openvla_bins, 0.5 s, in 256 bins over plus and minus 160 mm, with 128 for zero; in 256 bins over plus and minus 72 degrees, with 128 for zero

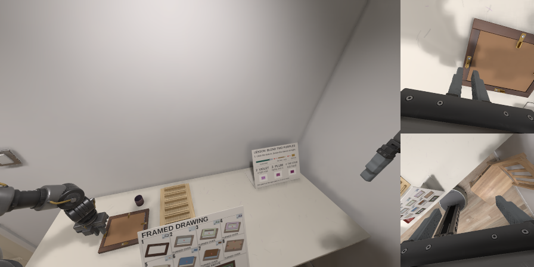R 467 109 312, 0 85 53, 97 13 -21, 110. L -487 480 652, 0 85 53, 97 -12 19, 18. Base. Head 14 32. Camera 822, 0 -85 -53

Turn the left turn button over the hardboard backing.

128 128 128 128 128 128 255 128 145 139 128 128 128 0 128 128 128 128 128
